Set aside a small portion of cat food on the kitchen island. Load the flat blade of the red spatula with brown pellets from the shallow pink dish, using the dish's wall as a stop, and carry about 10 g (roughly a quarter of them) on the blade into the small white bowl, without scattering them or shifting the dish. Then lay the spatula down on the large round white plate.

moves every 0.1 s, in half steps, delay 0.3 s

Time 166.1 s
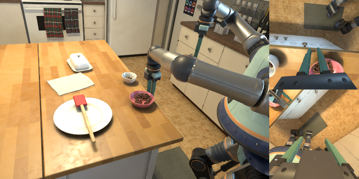C533 R590590485500600500537500593080e640550533 L534641458503600502555500417020e549567389

hold
hold
L500500500
hold
L500500500500500500488
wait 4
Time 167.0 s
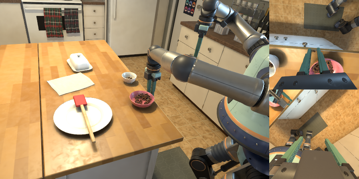C533 R590590485500600500537500593080e640550533 L535641458503600502555500417015e549567389

hold
hold
hold
hold
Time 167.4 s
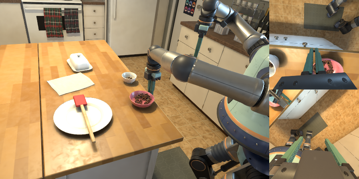C533 R590590485500600500537500593080e640550533 L535641458503600502555500417006e549567389

hold
hold
hold
hold
hold
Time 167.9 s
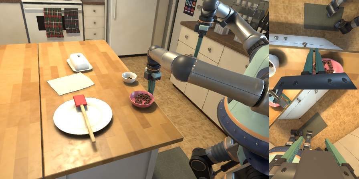C533 R590590485500600500537500593080e640550533 L535641458503600502555500417006e549567389

hold
hold
hold
hold
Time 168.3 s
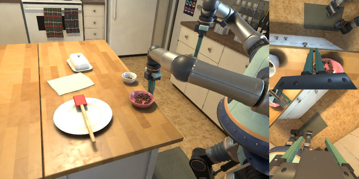C533 R590590485500600500537500593080e640550533 L535641458503600502555500417006e549567389

hold
hold
hold
hold
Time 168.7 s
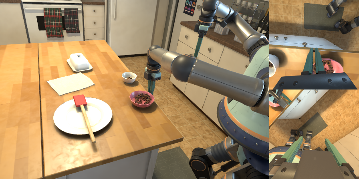C533 R590590485500600500537500593080e640550533 L535641458503600502555500417006e549567389

hold
hold
hold
hold
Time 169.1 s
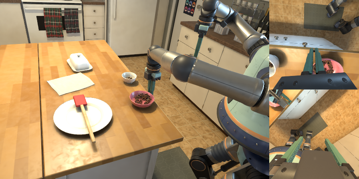C533 R590590485500600500537500593080e640550533 L535641458503600502555500417006e549567389

hold
hold
hold
hold
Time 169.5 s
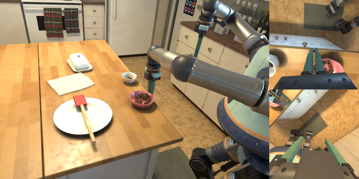C533 R590590485500600500537500593080e640550533 L535641458503600502555500417006e549567389

hold
hold
hold
hold
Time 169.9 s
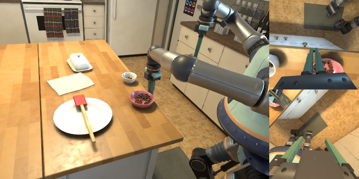C533 R590590485500600500537500593080e640550533 L535641458503600502555500417006e549567389

hold
hold
hold
hold
hold
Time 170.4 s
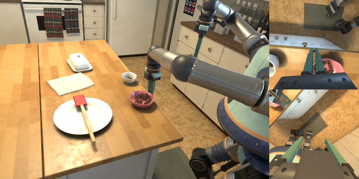C533 R590590485500600500537500593080e640550533 L535641458503600502555500417006e549567389

hold
hold
hold
hold
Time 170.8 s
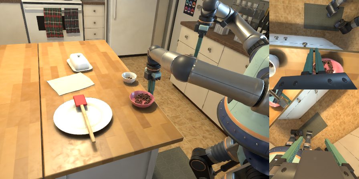C533 R590590485500600500537500593080e640550533 L535641458503600502555500417006e549567389

hold
hold
hold
hold
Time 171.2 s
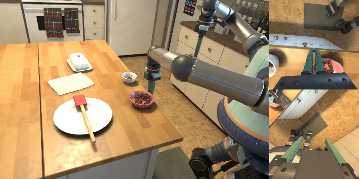C533 R590590485500600500537500593080e640550533 L535641458503600502555500417006e549567389

hold
hold
hold
hold
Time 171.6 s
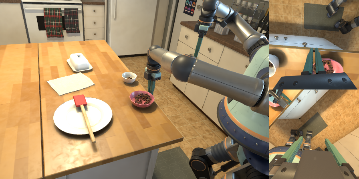C533 R590590485500600500537500593080e640550533 L535641458503600502555500417006e549567389

hold
hold
hold
hold
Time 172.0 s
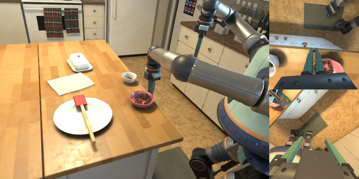C533 R590590485500600500537500593080e640550533 L535641458503600502555500417006e549567389

hold
hold
hold
hold
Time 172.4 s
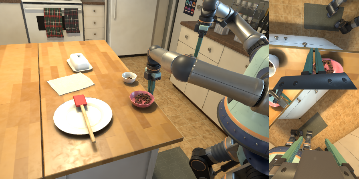C533 R590590485500600500537500593080e640550533 L535641458503600502555500417006e549567389

hold
hold
L500490500
L500474500
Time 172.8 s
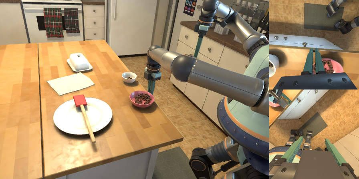C533 R590590485500600500537500593080e640550533 L535641458503600502555500417006e549567389

L500454500
L497444497500498500500
L491446490500492500500
L486456481500486500500
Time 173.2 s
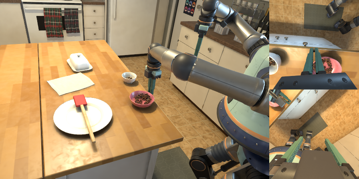C533 R590590485500600500537500593080e640550533 L535637458503600502555500417006e549565389

L478474471500478500500
L469490460500470500500
L467500455501466498500
L465502454501466498500
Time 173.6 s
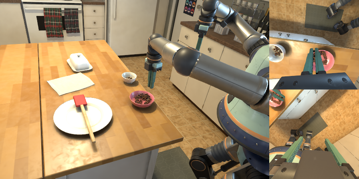C533 R590590485500600500537500593080e640550533 L532626454503600503564501423006e548558384

L468508458500468500500
L474518465500474500500
L485534478498484499500
L493546490498492499500
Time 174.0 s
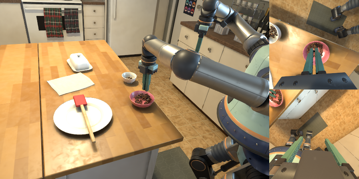C533 R590590485500600500537500593080e640550533 L525627446503600504579500439006e545558377

L497540497
L498528499
L500514500
hold
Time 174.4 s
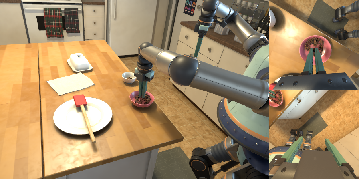C533 R590590485500600500537500593080e640550533 L522634442503600504585500447006e544561373

hold
hold
hold
hold
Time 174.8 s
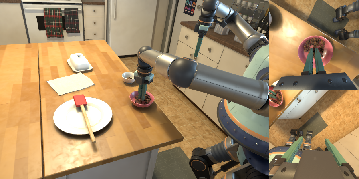C533 R590590485500600500537500593080e640550533 L522637442503600504585500447006e544563374

hold
hold
L500500500500500500514
hold
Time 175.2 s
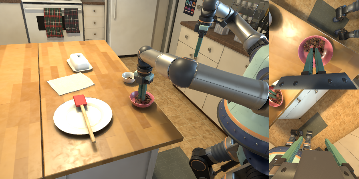C533 R590590485500600500537500593080e640550533 L522637442503600504585500447006e544563374

hold
hold
hold
hold
hold
